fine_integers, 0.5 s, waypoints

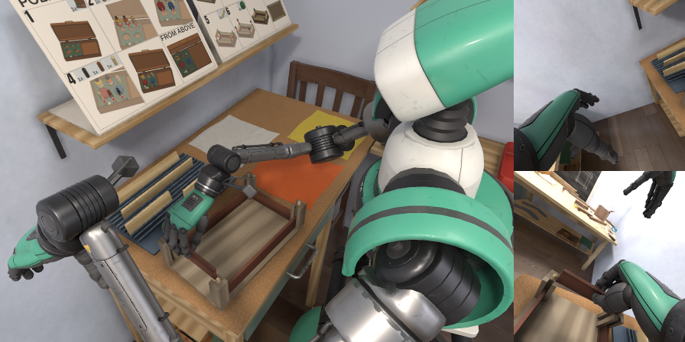R 454 109 927, 5 22 -97, 37 90 22, 3, tips 14 39 124, 20 57 127, 4 58 125, -13 62 121, -27 64 109. L 522 322 1111, 0 0 -100, -100 0 0, 96, tips 15 12 123, 21 -106 124, 4 -106 125, -13 -107 122, -28 -104 102. Base. Camera 146 525 1585, 25 -72 -65, -94 -33 0
45418,10908,92749,5999,30608,3578,320,1417,3908,12415,2010,5667,12665,445,5788,12512,-1278,6159,12131,-2726,6405,10948,52175,32165,111094,-22178,22213,-12,9600,1502,1198,12309,2112,-10567,12423,401,-10620,12530,-1257,-10690,12154,-2817,-10437,10222,0,0,0

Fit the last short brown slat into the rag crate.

45439,10900,89851,6000,30606,3580,0,1545,5677,11735,1973,4529,12275,428,5242,12256,-1300,6194,12132,-2719,6458,10948,52176,32158,111097,-22178,22213,-12,9600,1502,1198,12309,2112,-10567,12423,401,-10620,12530,-1257,-10690,12154,-2817,-10437,10222,19,-11,4
